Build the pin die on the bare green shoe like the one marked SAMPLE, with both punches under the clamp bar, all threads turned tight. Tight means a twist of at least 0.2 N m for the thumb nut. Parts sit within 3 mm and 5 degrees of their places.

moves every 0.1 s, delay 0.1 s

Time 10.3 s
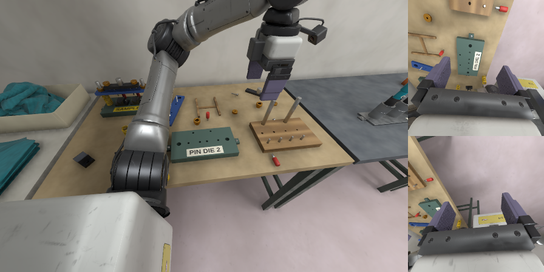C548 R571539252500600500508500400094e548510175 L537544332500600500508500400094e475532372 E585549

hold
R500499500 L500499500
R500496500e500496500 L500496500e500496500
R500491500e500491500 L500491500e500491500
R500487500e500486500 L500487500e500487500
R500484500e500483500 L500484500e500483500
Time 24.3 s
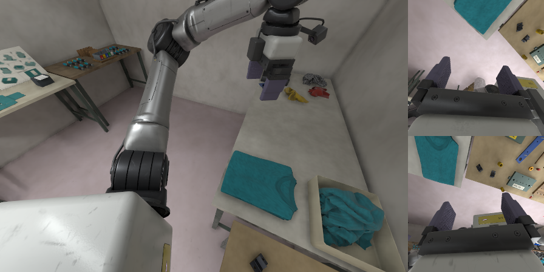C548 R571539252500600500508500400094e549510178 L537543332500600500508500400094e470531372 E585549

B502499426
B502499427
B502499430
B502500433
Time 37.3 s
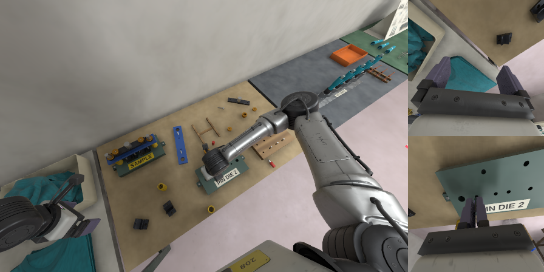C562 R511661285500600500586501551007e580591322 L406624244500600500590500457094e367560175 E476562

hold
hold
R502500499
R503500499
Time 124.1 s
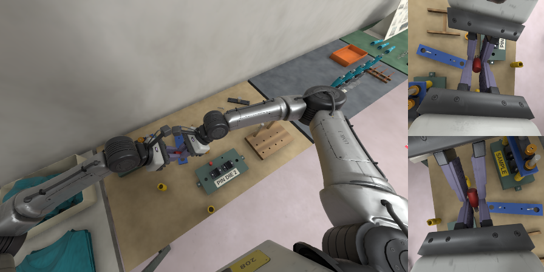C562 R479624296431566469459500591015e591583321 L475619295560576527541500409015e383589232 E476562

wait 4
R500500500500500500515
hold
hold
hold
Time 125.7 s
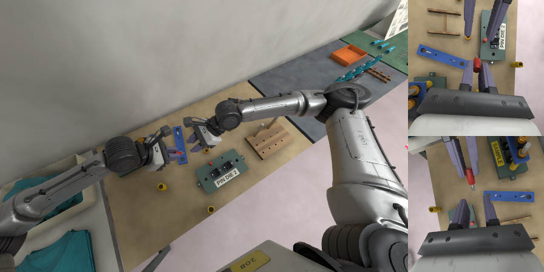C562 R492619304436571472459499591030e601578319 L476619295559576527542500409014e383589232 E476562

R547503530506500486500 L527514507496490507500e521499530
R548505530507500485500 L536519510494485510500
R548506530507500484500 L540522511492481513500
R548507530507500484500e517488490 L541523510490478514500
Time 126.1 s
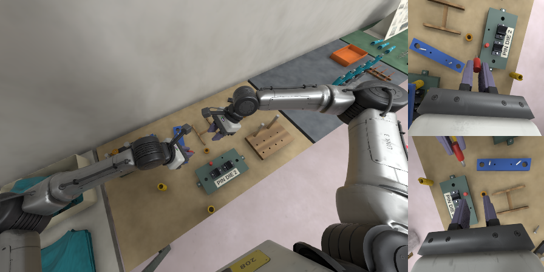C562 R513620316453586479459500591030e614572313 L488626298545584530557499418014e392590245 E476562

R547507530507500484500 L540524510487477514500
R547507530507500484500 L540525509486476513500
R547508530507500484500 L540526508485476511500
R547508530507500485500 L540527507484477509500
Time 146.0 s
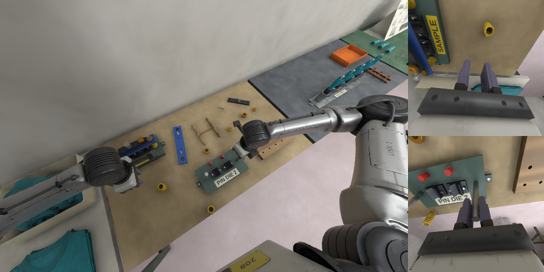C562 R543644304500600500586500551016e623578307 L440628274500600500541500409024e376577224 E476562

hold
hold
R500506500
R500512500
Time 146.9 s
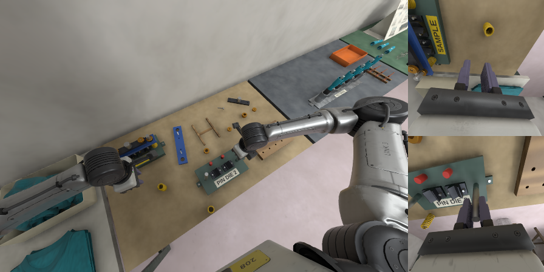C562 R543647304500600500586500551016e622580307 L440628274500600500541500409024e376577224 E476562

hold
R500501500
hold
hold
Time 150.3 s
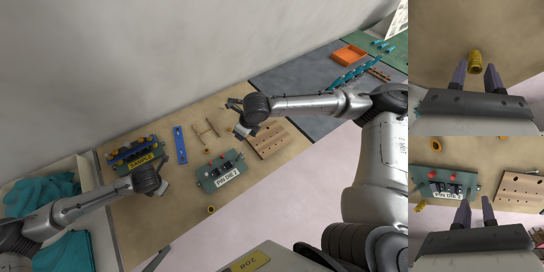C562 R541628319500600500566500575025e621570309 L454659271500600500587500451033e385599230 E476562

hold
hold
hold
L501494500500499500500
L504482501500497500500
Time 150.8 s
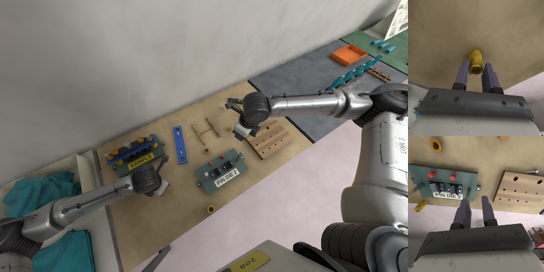C562 R541628319500600500566500575025e621570309 L454659271500600500587500451029e385599230 E476562

L512471502500494500500
L522464504500490500500
L529462506500486500500
L532462507500484500500
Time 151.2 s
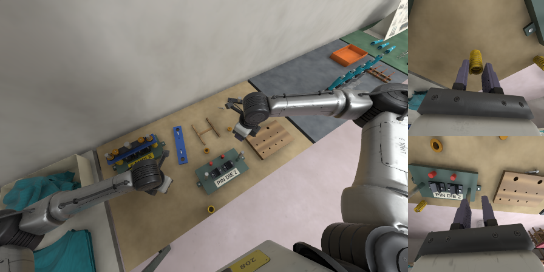C562 R541628319500600500566500575025e621570309 L461646273500600500592500462029e387595235 E476562

L534465506500483500500
L534467506500483500500e525488532
L534469506500483500500
L534470506500483500500
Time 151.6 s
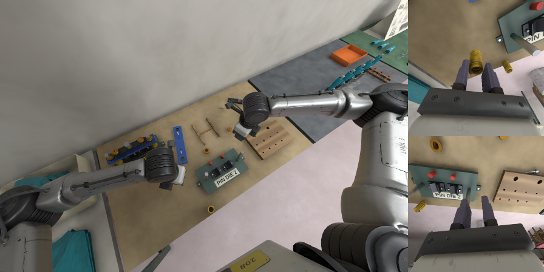C562 R541628319500600500566500575025e621570309 L476630275500600500599500487029e397591249 E476562

L537472507500483500500
L540472507500483500500e535473531
L542477508500484499500e537470529
L542486508500485499500
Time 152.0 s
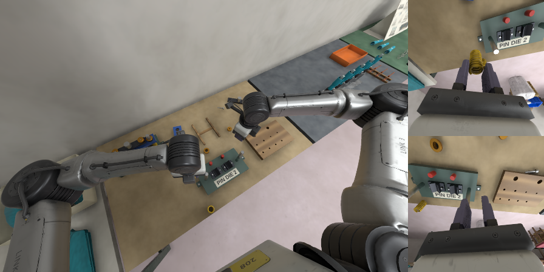C562 R541628319500600500566500575025e621570309 L493618278500600500599500512029e411584262 E476562

L534500505500489500500
L519514503501494500500
L505517501500497500500
L500509500
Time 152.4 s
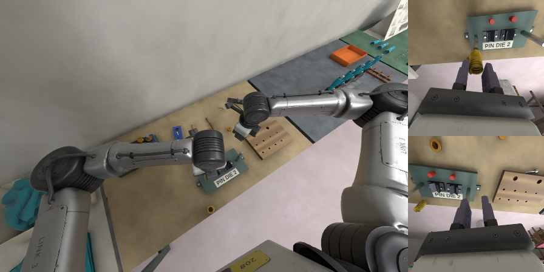C562 R541628319500600500566500575025e621570309 L504620280500600500596500526029e424581269 E476562

hold
hold
hold
L498500501
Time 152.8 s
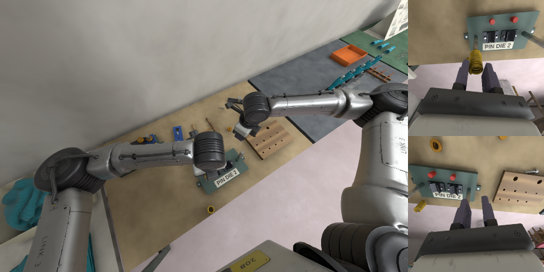C562 R541628319500600500566500575025e621570309 L505621280500600500596500527029e424583269 E476562

L498501501
L499504501
L500506500
L500507500
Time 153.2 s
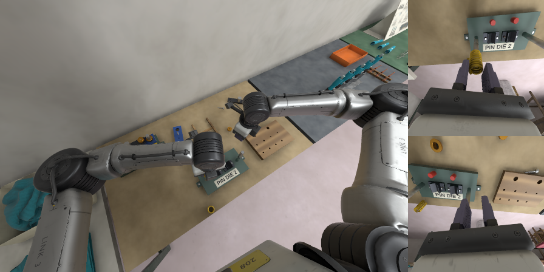C562 R541628319500600500566500575025e621570309 L504622281500600500596500527029e424583269 E476562

L500507500
L500505500
hold
hold
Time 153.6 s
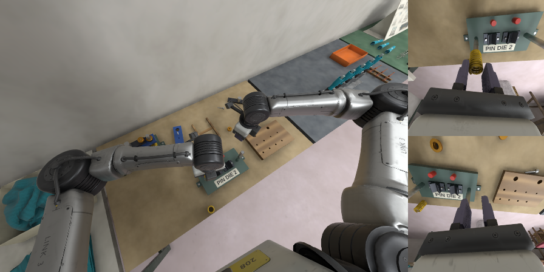C562 R541628319500600500566500575025e621570309 L504624281500600500596500527029e424585269 E476562

hold
L500510500
L500521500
L500532500
L500539500
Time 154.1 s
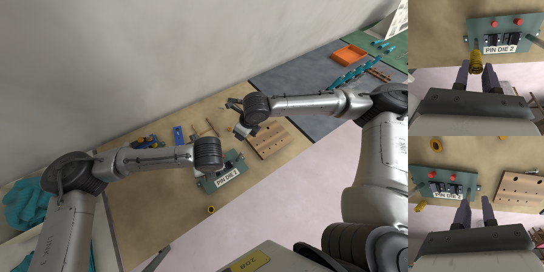C562 R541628319500600500566500575025e621570309 L504629281500600500596501527029e424587268 E476562

L500541500
L500540500
L500532500
L500523500
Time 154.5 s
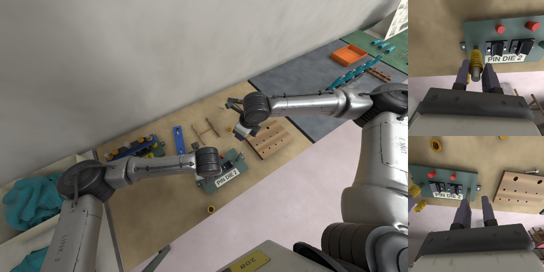C562 R541628319500600500566500575025e621570309 L504647281500600499596501527029e424598265 E476562

L499512500
hold
hold
R500500500500500500524 L500500500500500500510
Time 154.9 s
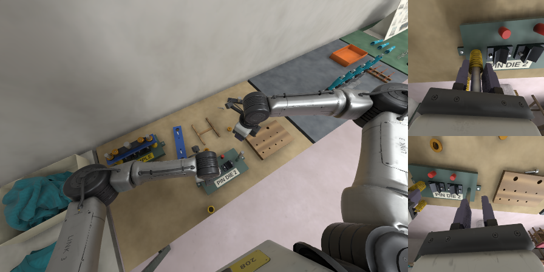C562 R541628319500600500566500575025e621570309 L504653281500600500596500527028e424601264 E476562

hold
hold
hold
hold
L500500500
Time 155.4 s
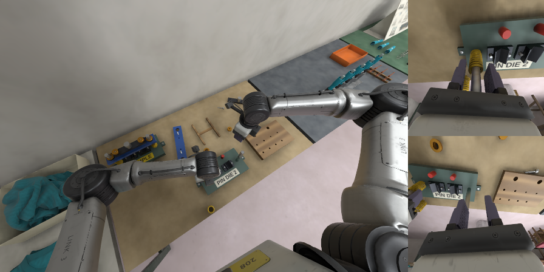C562 R541628319500600500566500575040e621570309 L504653281500600500596500527038e424601264 E476562

L500498500
L500487500
R498499500500499500500 L500473500e498482506
R487497501501492500500 L500460501
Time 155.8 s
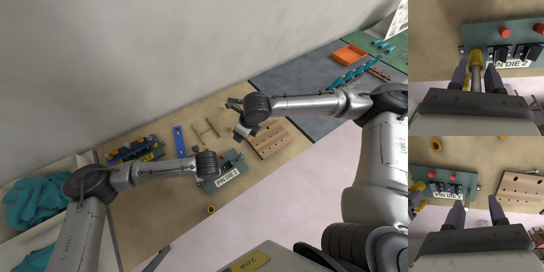C562 R541628319500600500566500575049e621570309 L504650281500600500596500527038e424600264 E476562

R475495500501483501500 L498453501500501500500
R467496493501474502500 L489453498500507500500
R465499483501468502500 L479457496500513500500
R468502477501466502500 L469464494500518500500
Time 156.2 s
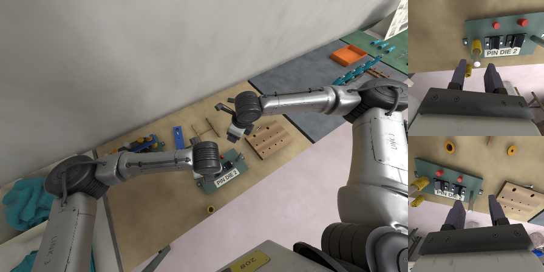C562 R532627318498600501547500588049e614570314 L502632280500600500597500523038e421589267 E476562

R473504475500466503500e475502511 L461470493500521500500
R477505475500466503500e478502509 L457475493500523500500
R479506474500466503500e478504508 L455477493500524500500
R481507474499467502500e478505508 L454481492499526501500
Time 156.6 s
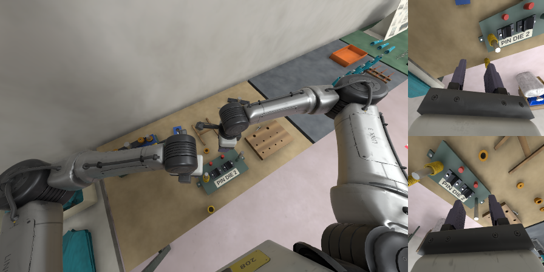C562 R519629307494600500496500600049e602572319 L486618278501600501600499492038e406579260 E476562

R483507474499466502500e478505507 L453483491500527501500
R485506474499466502500e480504507 L452485491500527500500
R486506474499466502500e479505506 L451487492500527500500
R487507474498466502500e477505505 L451490492499527501500
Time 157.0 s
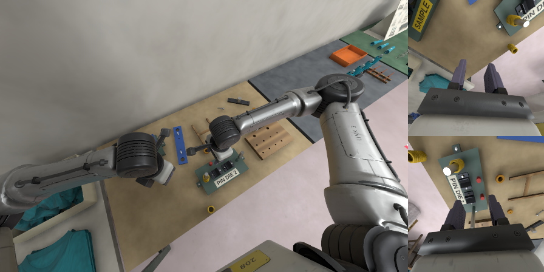C562 R512631296492600495447500585049e593573322 L466610274501600501589500454038e389573245 E476562

R487507473498466502500e476504505 L451491492500526501500
R489509473498466502500e475506504 L451496492500524500500
R490509473497466501500 L451501491500523500500
R491509472497466500500 L453510492500521501500
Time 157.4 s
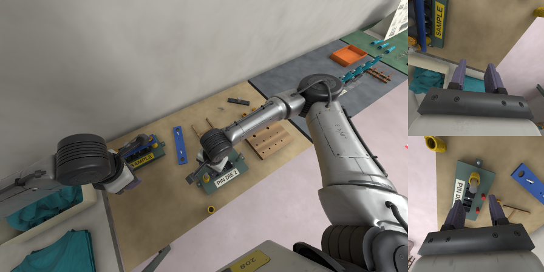C562 R506634284493599489412499547049e582576324 L444606271500600500565500424038e376571225 E476562

R492509472497467500500 L459520493500518501500
R494511470497466500500 L475534496500512500500
R495512469498466500500 L491544498500505500500
R498513468498466500500 L500540500
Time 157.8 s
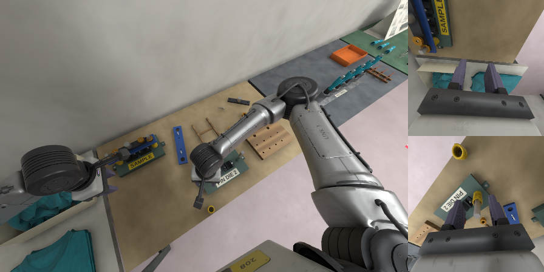C562 R503639271501598483400500497049e569579325 L427615268500600500543500410038e370575209 E476562

R501514468497466500500 L501530500
R507516466497467499500e467511494 L500516500
R513519467498469498500e469512493 L500505500500501500500
R514518476499477499500 L500500500
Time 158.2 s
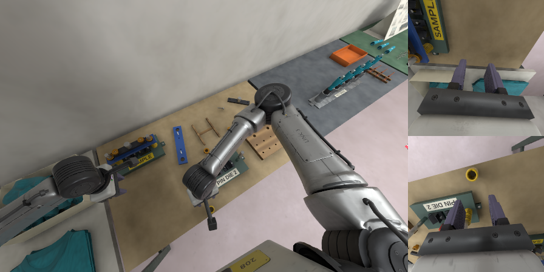C562 R503645257511598482415500448049e554584323 L427628267500600500542500409038e371582208 E476562

R513516486499486500500 L500500500500500500500
R509509494499494500500
hold
R500500501500500500500
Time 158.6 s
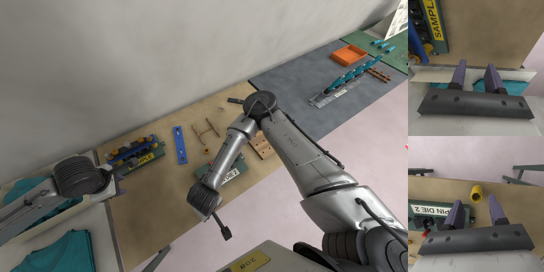C562 R509652249516597484430500428049e548589321 L427628267500600500541500409038e371582208 E476562

hold
R500501500
R500507498
R501514497
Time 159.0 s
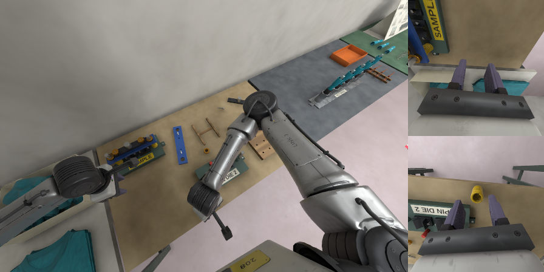C562 R509652250516597484430500428049e549589321 L427628267500600500541500409038e371582208 E476562

R502517496
R502516497
R501509499
hold
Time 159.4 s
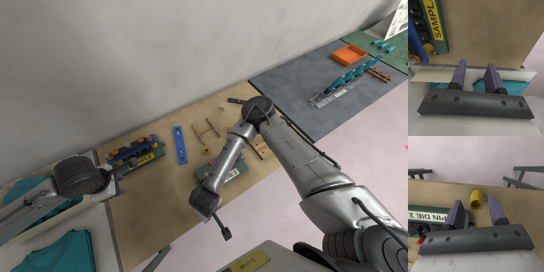C562 R509659248516597484430500428049e548594320 L427628267500600500541500409038e371582208 E476562

R501500500
hold
R500500500500500500460
R500500500500500500460
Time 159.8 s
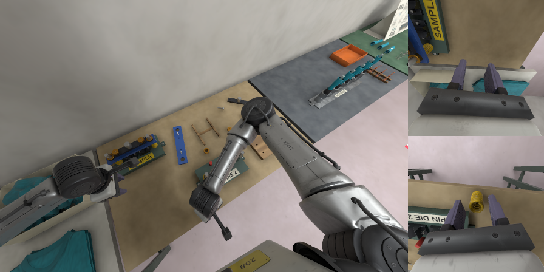C562 R510659248516597484430500428049e549594320 L427628267500600500541500409038e371582208 E476562

R500500500500500500460
R500500500500500500460
R500500500500500500467
hold
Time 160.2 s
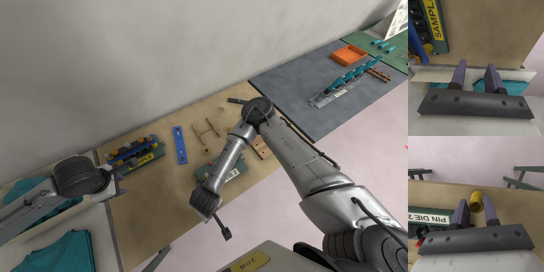C562 R510659248516597484430500428030e549594320 L427628267500600500541500409038e371582208 E476562

R499498500
R496487503500502500500
R492474507500505500500
R489463514500510500500
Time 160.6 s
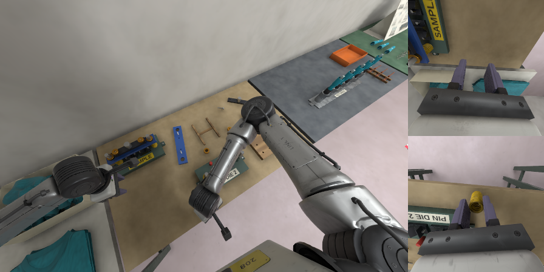C562 R509657249516597484429500429029e549593320 L427628267500600500541500409038e371582208 E476562

R487457519500514500500
R490455523500516500500
R493455526500517500500
R498457529500519500500
